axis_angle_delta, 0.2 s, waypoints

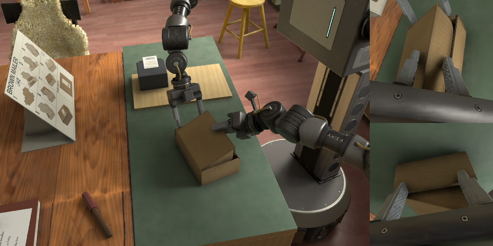R 555 -29 831, 1 47 -88, -100 -1 -2, 80. L 502 89 864, 50 -65 -57, -74 2 -67, 38. Base. Camera 922 802 1670, -28 -67 -69, -91 42 -4

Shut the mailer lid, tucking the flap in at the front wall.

right position: 0.0 0.1 -0.5; rotation: 0.17 0.98 -0.10 0.9; gripper: 8.0
left position: -0.2 0.1 -0.5; rotation: 0.02 1.00 0.02 18.3; gripper: 3.9
base: 0.0 0.0 0.1
